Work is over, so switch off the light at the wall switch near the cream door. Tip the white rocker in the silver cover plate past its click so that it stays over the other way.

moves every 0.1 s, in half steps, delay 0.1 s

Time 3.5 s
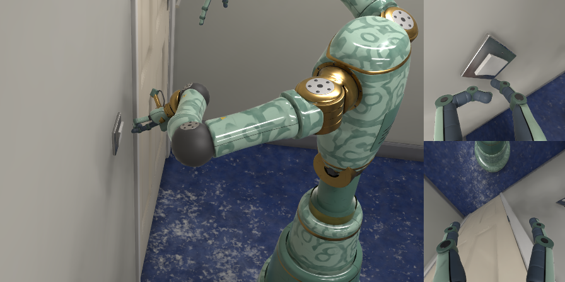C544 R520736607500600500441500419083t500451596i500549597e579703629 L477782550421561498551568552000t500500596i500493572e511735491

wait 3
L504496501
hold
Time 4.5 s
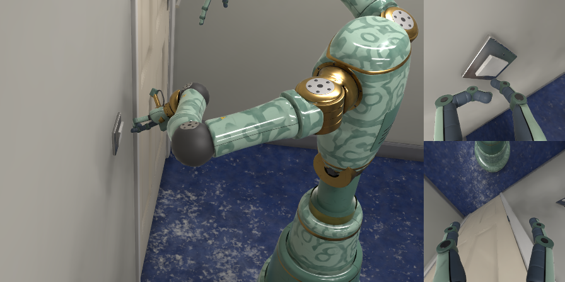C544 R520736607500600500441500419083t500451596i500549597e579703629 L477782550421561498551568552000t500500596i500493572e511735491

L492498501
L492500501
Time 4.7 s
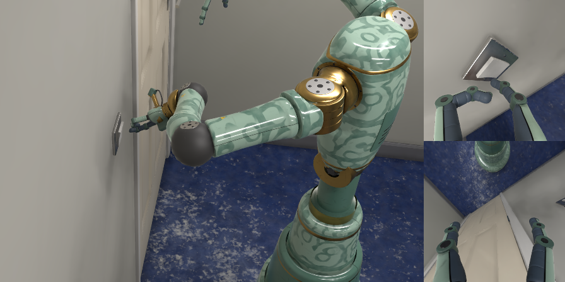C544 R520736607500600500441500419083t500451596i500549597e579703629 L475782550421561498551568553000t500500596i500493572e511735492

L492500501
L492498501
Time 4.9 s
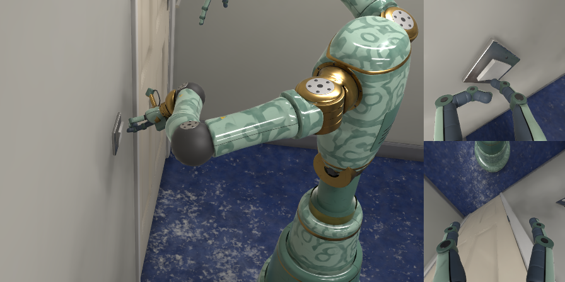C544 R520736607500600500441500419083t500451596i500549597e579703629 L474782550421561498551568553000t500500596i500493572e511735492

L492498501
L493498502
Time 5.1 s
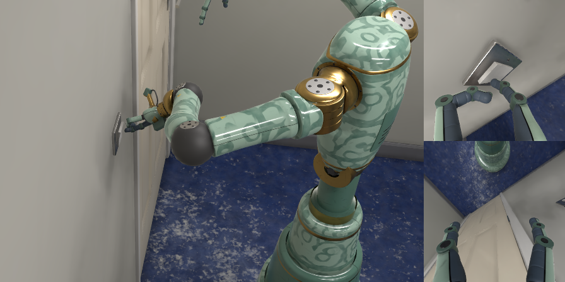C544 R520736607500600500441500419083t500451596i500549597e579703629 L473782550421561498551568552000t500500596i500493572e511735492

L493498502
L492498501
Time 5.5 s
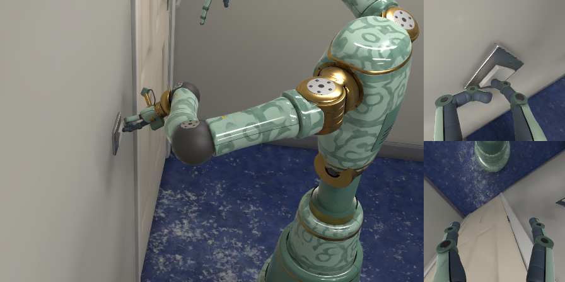C544 R521736607500600500441500419083t500451596i500549597e579703629 L472782550421561498551568552000t500501596i500493572e511735492

L480498503
L500498500500500500500t500499501
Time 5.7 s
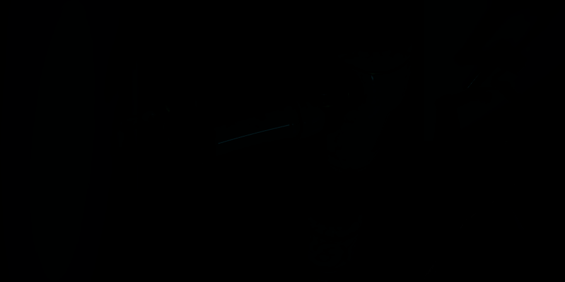C544 R521736607500600500441500419083t500451596i500549597e579703629 L471782551421561498551568552000t500501596i500493572e511735493

hold
hold
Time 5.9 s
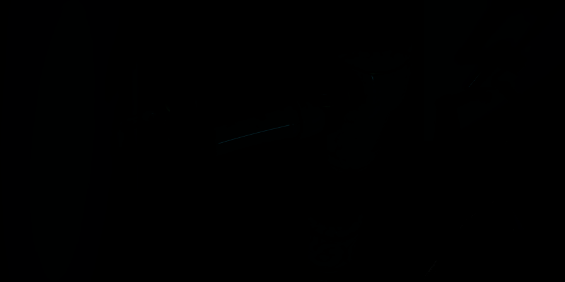C544 R520736607500600500441500419083t500451596i500549597e579703629 L471782551421562498552568552000t500500596i500493572e511735493

hold
hold
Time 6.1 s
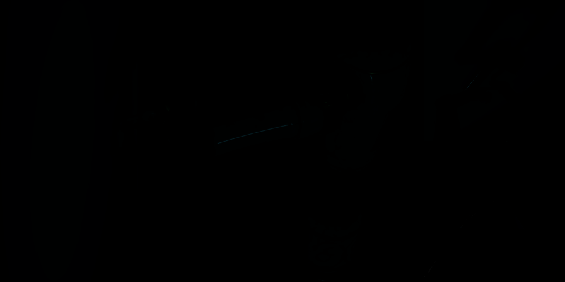C544 R520736607500600500441500419083t500450596i500549597e579703629 L471782551421562498552568552000t500499596i500493572e511735493

hold
L528500496500498503500
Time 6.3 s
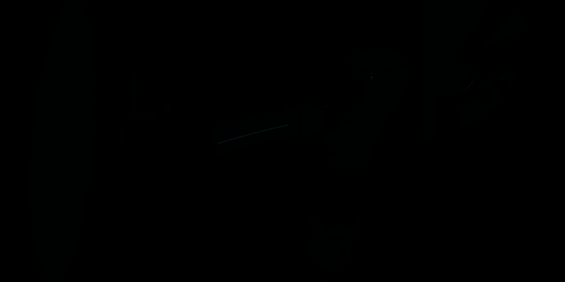C544 R520736607500600500441500419083t500450596i500549597e579703629 L471782551421562498552568552000t500499596i500493572e511735493

L558500493t500501501
L583498492
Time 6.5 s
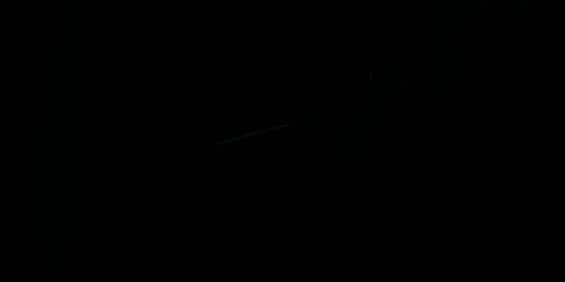C544 R520736607500600500441500419083t500451596i500549597e579703629 L475783550421561497551568552000t500500597i500493572e511735492

L596498491
L582498493
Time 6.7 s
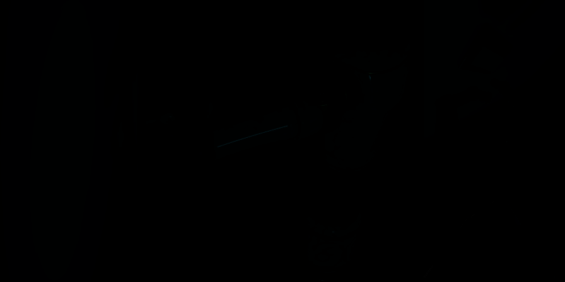C544 R520736607500600500441500419083t500450596i500549597e579703629 L484782549421561497551568553000t500500597i500493572e512736491

L555498496e497504508
L530498497e497498508
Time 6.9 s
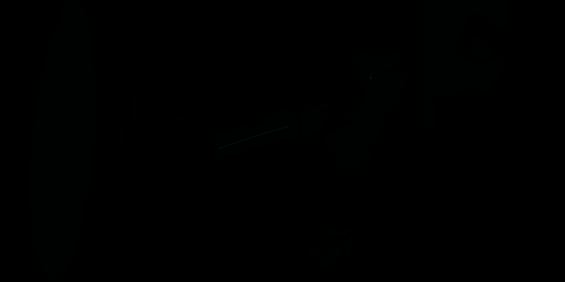C544 R521736607500600500441500419083t500450596i500549597e579703629 L492782549421561497551568553000t500500597i500493572e512737491

hold
hold
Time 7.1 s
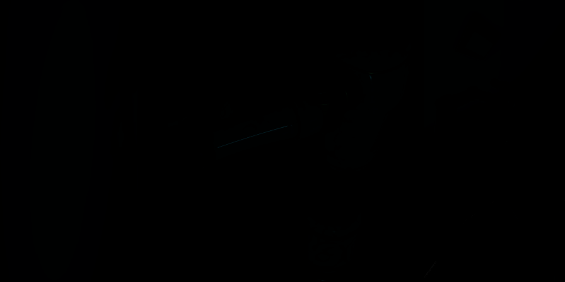C544 R520736607500600500441500419083t500450596i500549597e579703629 L494782548421561497551568553000t500500597i500493572e512737492

hold
Lt500502501i500500503
Lt500514504i500494514
Lt500532504i500478524
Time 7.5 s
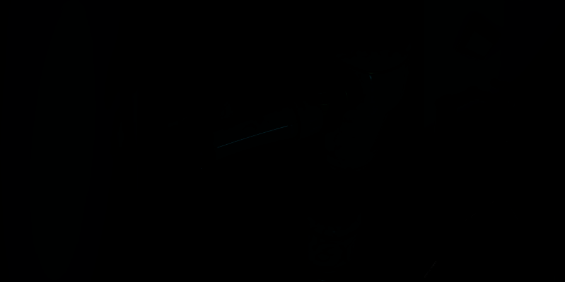C544 R520736607500600500441500419083t500450596i500549597e579703629 L494782548421561497551568553000t500500597i500492572e512737492

Lt500541500i500466522
Lt500537495i500464512
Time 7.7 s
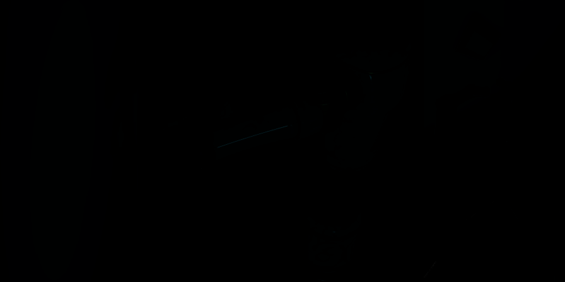C544 R520736607500600500441500419083t500450596i500549597e579703629 L494782548421561497551568553014t500513601i500487585e512737492

hold
hold
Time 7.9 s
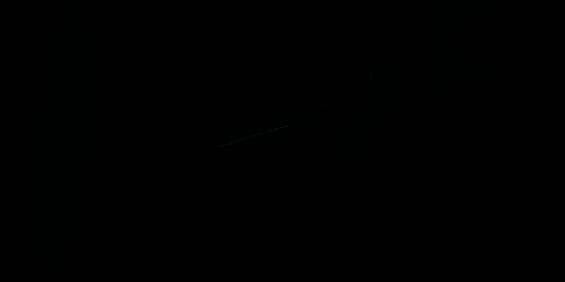C544 R520736607500600500441500419083t500450596i500549597e579703629 L494782548421561497551568553065t500539600i500463598e512737492

hold
Lt500501500i500498500
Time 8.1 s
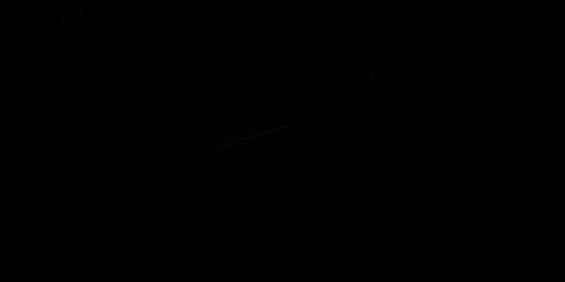C544 R520736607500600500441500419083t500450596i500549597e579703629 L494782548421561497551568553083t500549596i500453597e512737492

hold
hold
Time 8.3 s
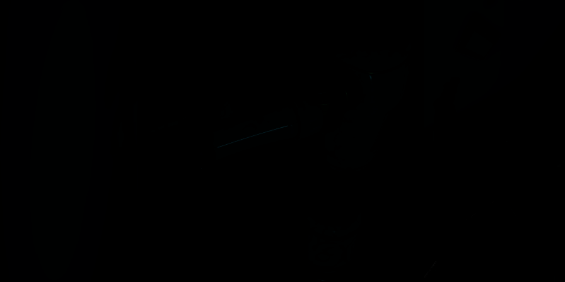C544 R520736607500600500441500419083t500451596i500549597e579703629 L494782548421561497551568553083t500550596i500451597e512737492

hold
hold
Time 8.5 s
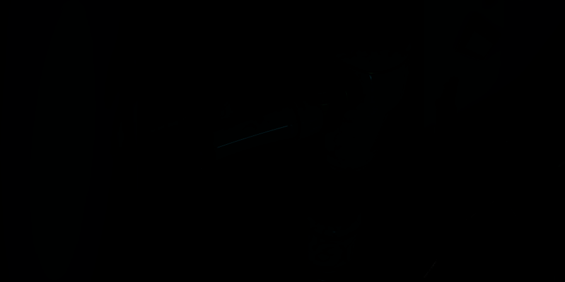C544 R520736607500600500441500419083t500450596i500549597e579703629 L494782548421561497551568553083t500550596i500450597e512737492

hold
hold
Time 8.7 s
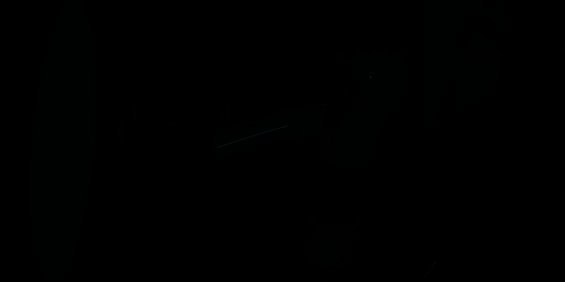C544 R520736607500600500441500419083t500450596i500549597e579703629 L494782548421561497551568553083t500550596i500450597e512737492

hold
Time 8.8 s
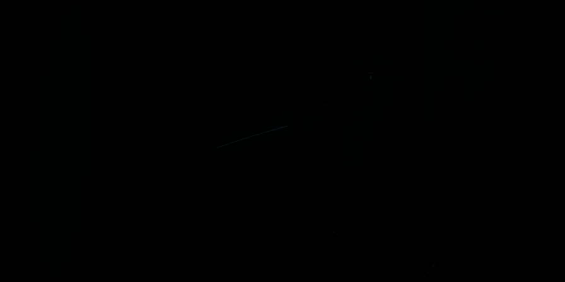C544 R520736607500600500441500419083t500450596i500549597e579703629 L494782548421561497551568553083t500550596i500451597e512737492

hold
hold
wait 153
done
